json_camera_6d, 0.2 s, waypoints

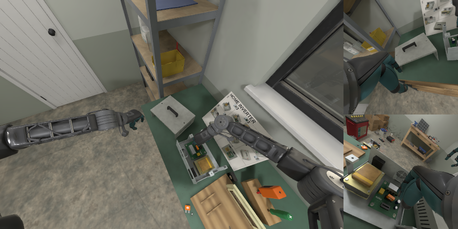R 170 184 708, 1 52 86, -92 33 -19, 0, tips 21 44 80, 17 48 124, 6 43 75, -10 40 66. L -189 56 660, 0 52 85, -53 73 -44, 26, tips 15 -18 124, 15 -75 126, 7 -43 74, -10 -41 66. Base. Head 11 59. Camera 825, 0 -52 -86
{"right": {"position": [0.170, 0.184, 0.708], "rotation": [0.381, 0.791, -0.479, -0.925, 0.330, -0.191], "gripper": 0.000, "thumb": [0.021, 0.044, 0.080], "index": [0.017, 0.048, 0.124], "middle": [0.006, 0.043, 0.075], "ring": [-0.010, 0.040, 0.066]}, "left": {"position": [-0.189, 0.056, 0.660], "rotation": [0.851, 0.449, -0.272, -0.525, 0.726, -0.445], "gripper": 0.026, "thumb": [0.015, -0.018, 0.124], "index": [0.015, -0.075, 0.126], "middle": [0.007, -0.043, 0.074], "ring": [-0.010, -0.041, 0.066]}, "base": [0.000, 0.000, 0.000], "head": [0.199, 1.028]}

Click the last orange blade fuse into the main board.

{"right": {"position": [0.170, 0.185, 0.708], "rotation": [0.384, 0.791, -0.477, -0.923, 0.326, -0.202], "gripper": 0.044, "thumb": [0.016, 0.002, 0.124], "index": [0.014, 0.100, 0.125], "middle": [0.006, 0.043, 0.075], "ring": [-0.010, 0.040, 0.066]}, "left": {"position": [-0.189, 0.056, 0.660], "rotation": [0.854, 0.443, -0.273, -0.521, 0.727, -0.447], "gripper": 0.026, "thumb": [0.015, -0.017, 0.124], "index": [0.015, -0.075, 0.126], "middle": [0.007, -0.043, 0.075], "ring": [-0.010, -0.041, 0.066]}, "base": [0.000, 0.000, 0.000], "head": [0.212, 1.031]}
